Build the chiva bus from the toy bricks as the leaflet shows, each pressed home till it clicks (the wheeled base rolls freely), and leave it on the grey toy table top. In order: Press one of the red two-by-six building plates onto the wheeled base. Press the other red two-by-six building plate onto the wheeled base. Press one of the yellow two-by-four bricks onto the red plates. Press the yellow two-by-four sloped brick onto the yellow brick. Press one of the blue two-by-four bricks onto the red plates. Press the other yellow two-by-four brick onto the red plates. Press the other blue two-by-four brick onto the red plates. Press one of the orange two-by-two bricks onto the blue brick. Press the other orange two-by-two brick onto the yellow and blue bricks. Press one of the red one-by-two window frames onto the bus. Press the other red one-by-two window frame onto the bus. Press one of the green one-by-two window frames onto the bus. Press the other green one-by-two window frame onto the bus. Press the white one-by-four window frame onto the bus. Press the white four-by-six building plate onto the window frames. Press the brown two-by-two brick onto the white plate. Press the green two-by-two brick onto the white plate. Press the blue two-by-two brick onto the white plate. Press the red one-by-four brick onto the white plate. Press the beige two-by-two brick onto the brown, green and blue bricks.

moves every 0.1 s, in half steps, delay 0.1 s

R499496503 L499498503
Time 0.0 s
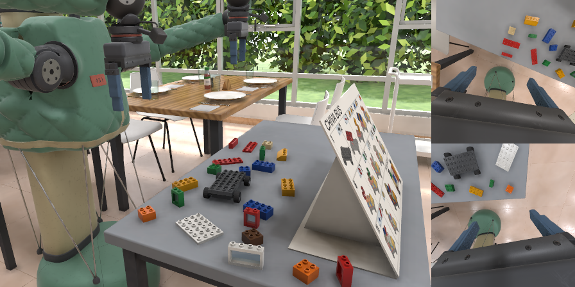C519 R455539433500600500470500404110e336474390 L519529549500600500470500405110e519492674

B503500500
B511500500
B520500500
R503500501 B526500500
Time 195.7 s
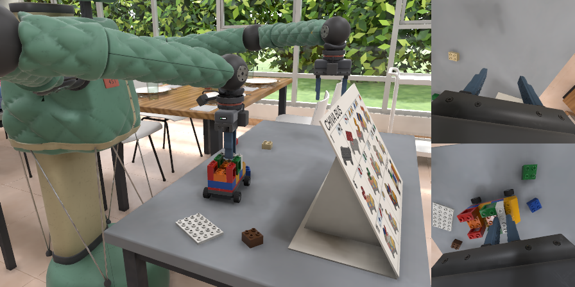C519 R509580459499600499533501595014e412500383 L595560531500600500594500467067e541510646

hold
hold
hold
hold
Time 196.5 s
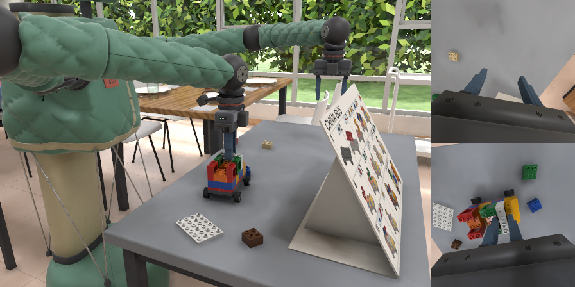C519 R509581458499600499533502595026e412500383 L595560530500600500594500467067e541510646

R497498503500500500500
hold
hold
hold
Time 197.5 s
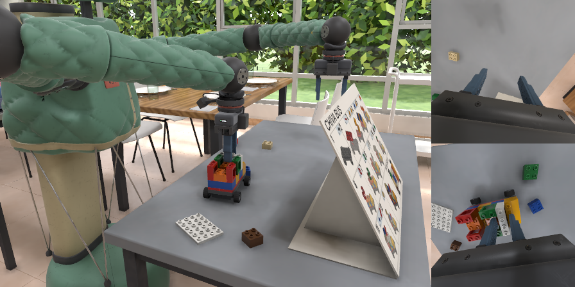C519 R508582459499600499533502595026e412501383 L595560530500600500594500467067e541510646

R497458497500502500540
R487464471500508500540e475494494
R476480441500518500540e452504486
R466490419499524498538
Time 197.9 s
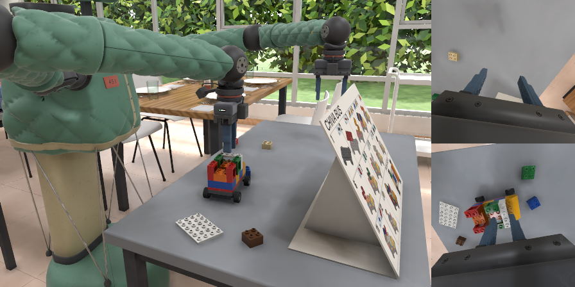C519 R508575456499600499535502594037e408499382 L595560531500600500594500467067e541510646

R462492410499526498500
R461496403500528500500
R460500400500532500500e425532483
R462516405500532500500e431528487
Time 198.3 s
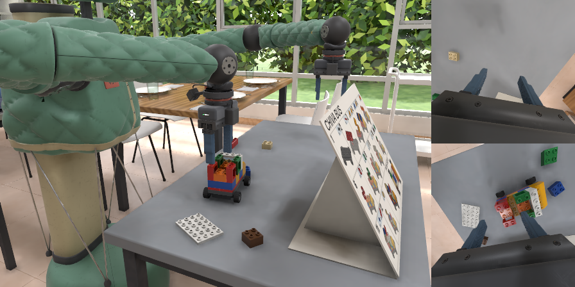C519 R501574438499600499551501586075e391504377 L595559530500600500594500467067e541510646

R464532413500530500500
R468550424500530500500
R472564432500532500500
R478568446499528498500
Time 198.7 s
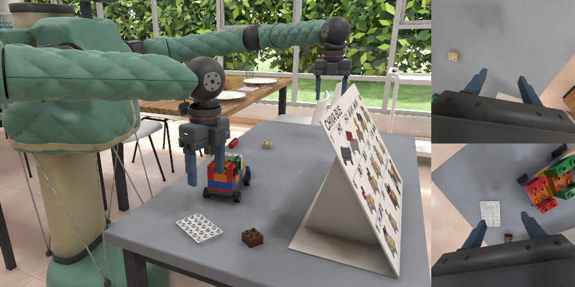C519 R493580419499600500569500572075e376511375 L595560531500600500594500467067e541510646

R483566462499522498500
R488552477497516499500e502508499
R491534484498512501500
R496516491
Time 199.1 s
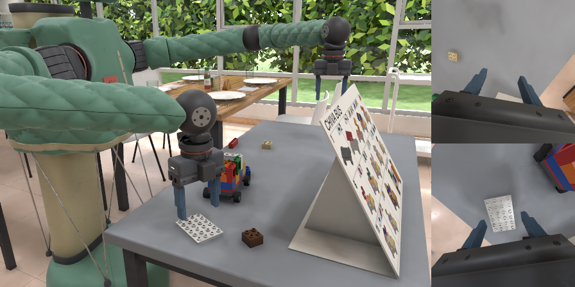C519 R490594410500600500580500560075e370516374 L595560530500600500594500467067e541510646

R497504499500502500500
hold
hold
hold
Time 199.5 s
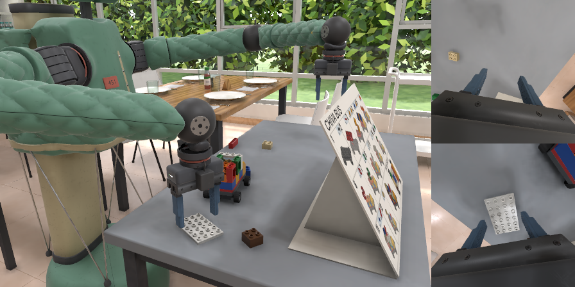C519 R489597409500600500582500557075e370517374 L595560530500600500594500467067e541510646

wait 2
R500500500
R500504500
R501508502
R501510502
R501510502
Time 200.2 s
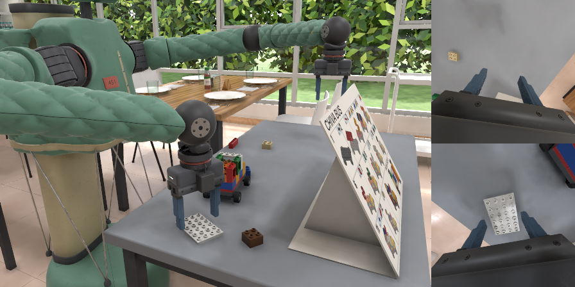C519 R489598408500600500582500557075e370517374 L595560530500600500594500467067e541510646

R499510503
R499506503
R498502501
R498498501
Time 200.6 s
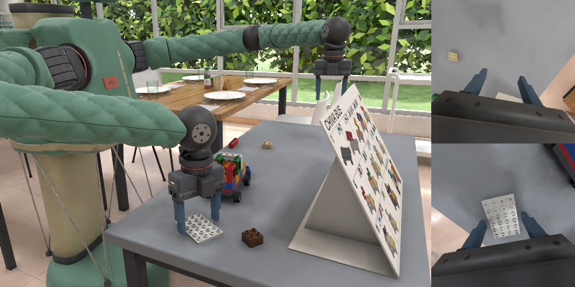C519 R490601409500600500582500557075e371517374 L595560530500600500594500467067e541510646

R497498503500500500470
R499496503
hold
hold
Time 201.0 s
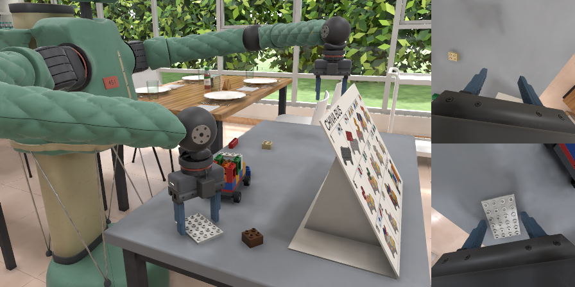C519 R490601409500600500582500557064e371517374 L595560530500600500594500467067e541510646

hold
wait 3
R497486503
R497474503500502500500
R503456512500512500500
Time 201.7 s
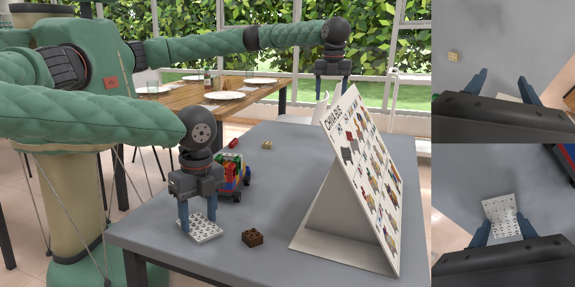C519 R490600409500600500582500557056e371517374 L595560530500600500594500467067e541510646

R508444523500522500500
R510432533500530500500
R511426535500534500500e532472503
R513422538500536500500e532468503
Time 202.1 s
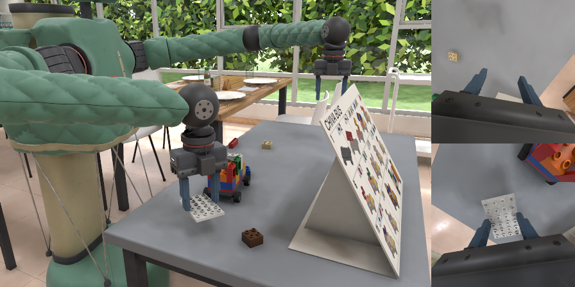C519 R491588413500600500591500542056e371515374 L595560531500600500594500467067e541510646

R514422542500538500500e537470503
R515430548500540500500e544468506
R520440555500540500500
R522460565500540500500
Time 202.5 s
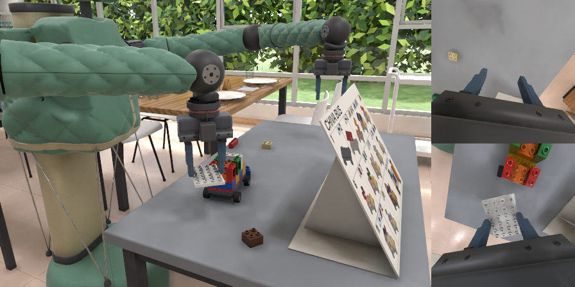C519 R495574422500600500599500516056e376509375 L595560530500600500594500467067e541510646

R525474572500540500500
R527494576500538500500
R530504581500538500500e581474514
R527510576500534500500e577476516
